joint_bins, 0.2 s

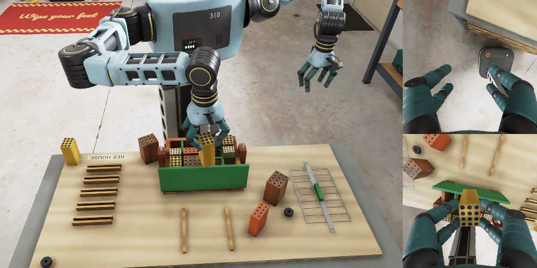R joints 96 38 -84 94 -81 97 -27, 482 -131 1098, -4 6 -100, -10 -99 -6, 28, tips 19 -23 130, 19 22 130, -19 22 130, -19 -22 130. L joints 34 115 -38 141 -78 74 -56, 293 350 1038, 0 0 -100, 0 -100 0, 59, tips 19 38 131, 19 -38 131, -19 -38 131, -19 38 131. Torso joints 756. Base. Camera 1057 -367 1681, -69 27 -67, 36 93 0

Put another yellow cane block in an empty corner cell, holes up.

126 111 123 130 127 115 167 30 128 130 128 128 126 127 128 126 127 128 130 127 129 127 126 128 126 128 129 137 128 128 128 128 128 128 128 128 128 128 128 128 129 128 128 128
